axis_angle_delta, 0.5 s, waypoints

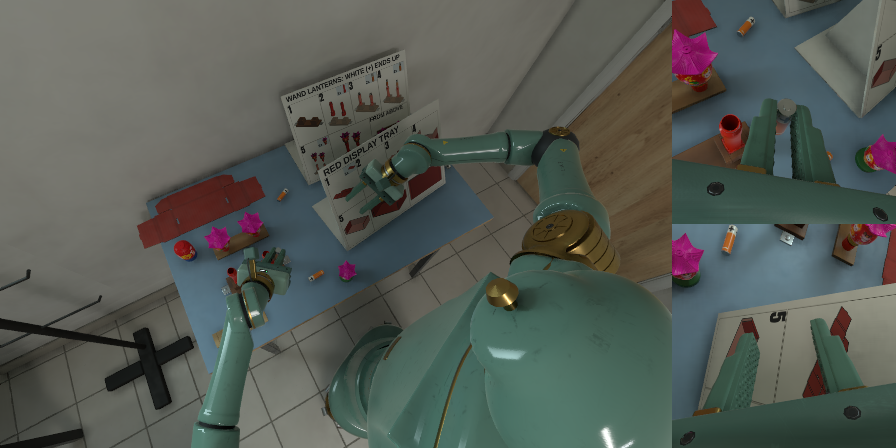R 427 -252 183, 33 57 -75, 88 9 46, 42. L 493 -11 185, 35 -71 -61, -89 -45 1, 13. Base. Camera 223 131 997, 23 -34 -91, -78 -62 3

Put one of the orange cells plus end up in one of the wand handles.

right position: 0.0 0.1 -0.1; rotation: 0.70 0.54 -0.47 0.7
left position: 3.4 1.4 -0.5; rotation: 0.02 0.93 0.37 0.2; gripper: 0.0
base: 0.0 0.0 0.0
